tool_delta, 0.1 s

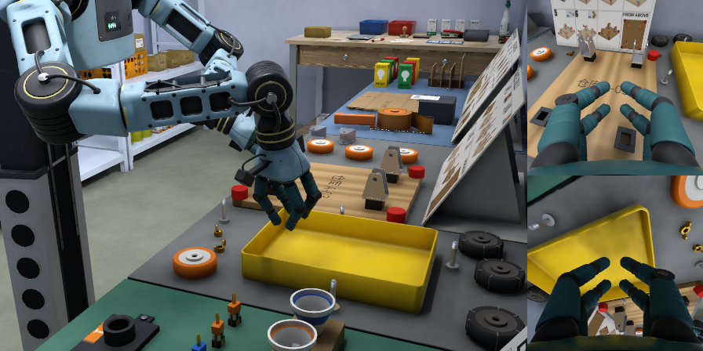R 41 371 847, 16 97 17, -74 1 68, 13, tips 18 -14 131, 19 15 131, -19 14 131, -19 -14 131. L 52 368 1174, 88 45 -12, -15 3 -99, 13, tips 19 15 131, 19 -14 131, -19 -15 131, -19 15 131. Base. Camera 1316, 0 34 94, 100 1 0

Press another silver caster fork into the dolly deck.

R500500500t500499500i500500500m500500500r500499500 L503496504500500494501t500502500i500498500m500498500r500502500 B500500500
